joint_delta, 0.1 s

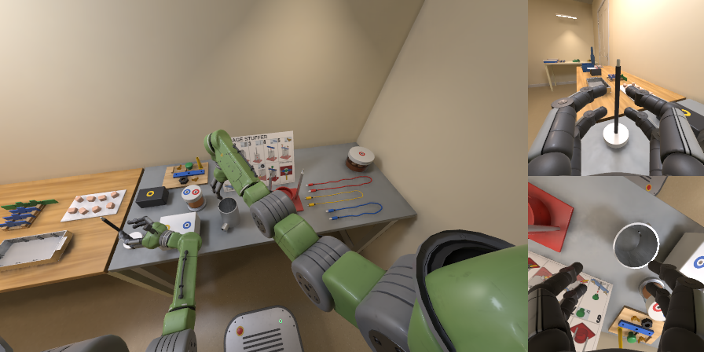R joints -25 39 32 31 133 130 41, 611 49 195, 0 0 -100, -45 89 0, 92, tips 18 -55 146, 18 54 146, -18 54 146, -18 -54 146. L joints 2 -21 36 67 65 77 -14, 497 440 174, 39 92 0, 92 -39 0, 26, tips 18 21 146, 18 -21 147, -18 -21 147, -18 21 147. Torso joints 835. Base. Camera 111 -13 820, 65 -12 -75, -18 -98 0

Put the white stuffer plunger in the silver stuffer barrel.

R497489506506499502502500t500500500i500501500m500501500r500499500 L500500500500500500500501i500500500m500500500r500500500 B500500500
